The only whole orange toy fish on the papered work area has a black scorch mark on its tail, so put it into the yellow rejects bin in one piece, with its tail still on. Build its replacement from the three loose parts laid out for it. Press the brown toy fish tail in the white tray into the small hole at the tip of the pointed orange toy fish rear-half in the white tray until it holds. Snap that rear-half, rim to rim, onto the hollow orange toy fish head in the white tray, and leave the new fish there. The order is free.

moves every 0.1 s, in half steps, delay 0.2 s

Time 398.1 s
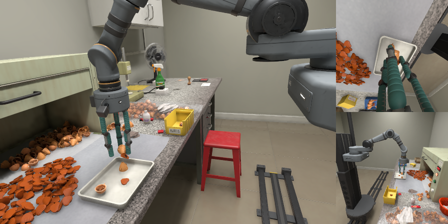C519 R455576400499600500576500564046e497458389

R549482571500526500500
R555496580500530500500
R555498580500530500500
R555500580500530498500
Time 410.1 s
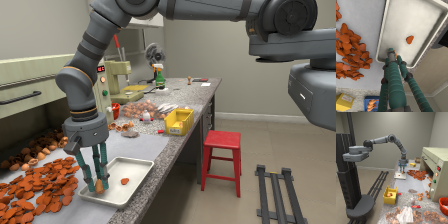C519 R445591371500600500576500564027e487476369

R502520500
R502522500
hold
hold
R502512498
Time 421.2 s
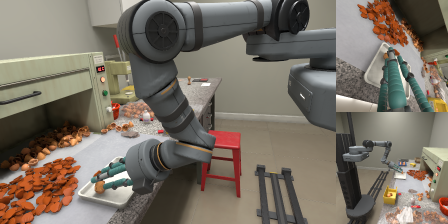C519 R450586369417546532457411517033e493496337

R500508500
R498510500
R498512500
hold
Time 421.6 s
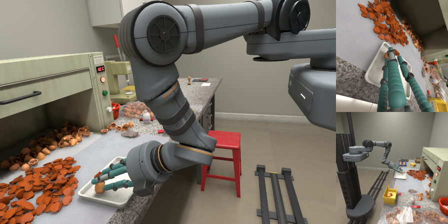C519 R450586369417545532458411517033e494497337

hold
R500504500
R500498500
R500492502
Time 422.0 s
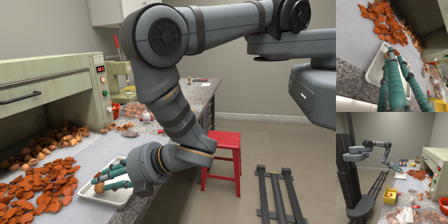C519 R450586369416545532458411516033e494498336

R500488502
R500490500
hold
hold
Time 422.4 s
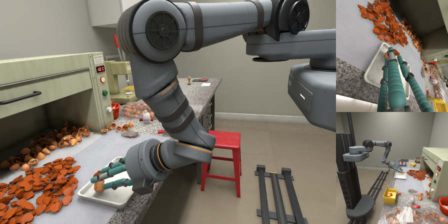C519 R449585369417546532457411517033e493495337

hold
R500504500
R500506500502500498500
R500508500
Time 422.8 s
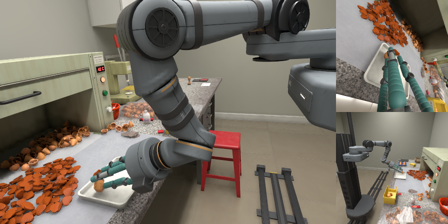C519 R450585369417546532457411517033e493495337

R500508498
R500506500
hold
hold
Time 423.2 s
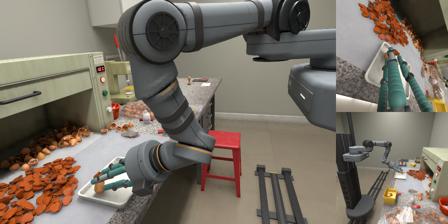C519 R449586369417547532456411516033e493496337

R500500500500500500510
hold
hold
hold
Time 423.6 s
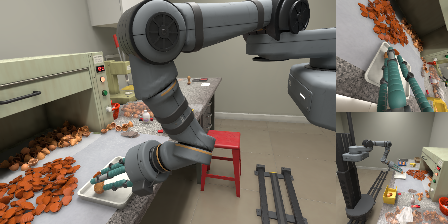C519 R449586369417546532456411516039e493496337

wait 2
R507496497
R515490495
R522480490
R527470489
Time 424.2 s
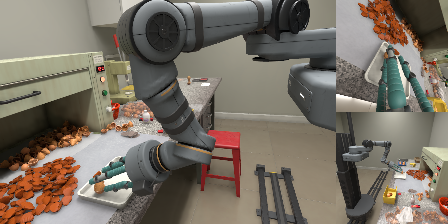C519 R450586369417547532456412516043e494495335

R527456489
R524444493
R520440492500500500500e508446479
R518442493
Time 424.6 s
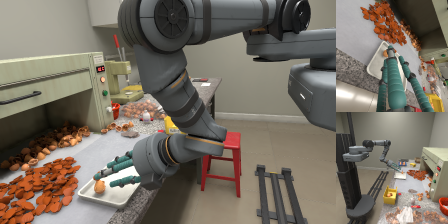C519 R456578367418547532456412516043e497488329

R511454494
R507472497
R504488501
R500496500
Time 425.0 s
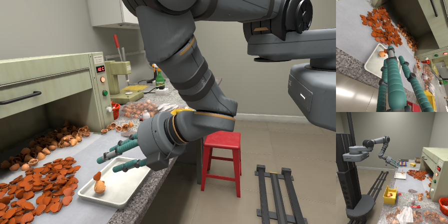C519 R460566365418547531456412516043e499478327

hold
hold
hold
hold
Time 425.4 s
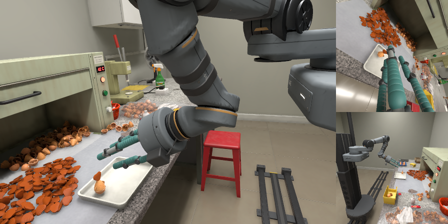C519 R460565365418547532456412516043e499478327

hold
hold
hold
hold
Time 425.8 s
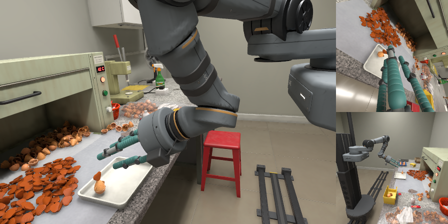C519 R460565365418547532456412516043e500478327

hold
hold
hold
hold
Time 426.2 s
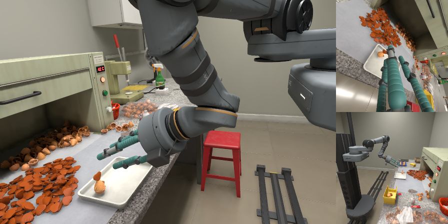C519 R460565365418547532456412516043e500478327

done
